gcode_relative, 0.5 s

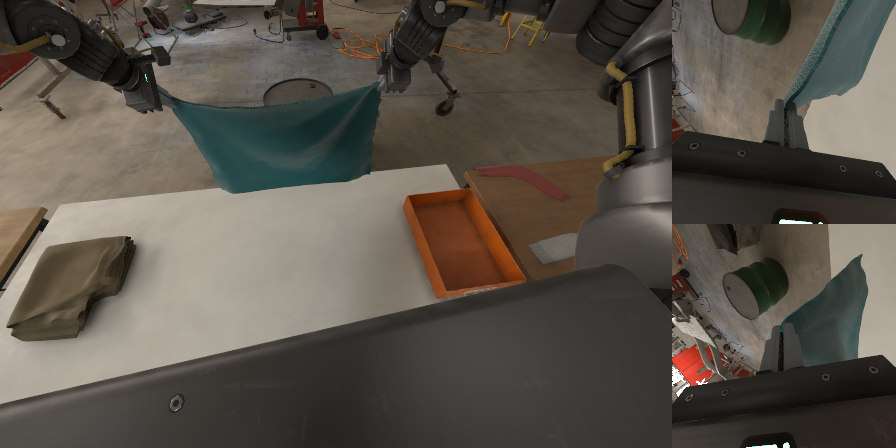R 736 -276 455, 62 4 -78, -78 10 -61, 3. L 770 285 455, 61 -11 -79, -79 0 -61, 3. Base. Head -12 58. Camera 118 -14 777, 52 -11 -85, -21 -98 0

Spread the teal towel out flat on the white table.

T1 G91 G1 X0.0 Y0.0 Z0.0 A0.0 B0.0 C0.0 S0.0
T2 G91 G1 X-0.2 Y0.0 Z0.0 A-0.2 B-0.3 C0.5 S0.4
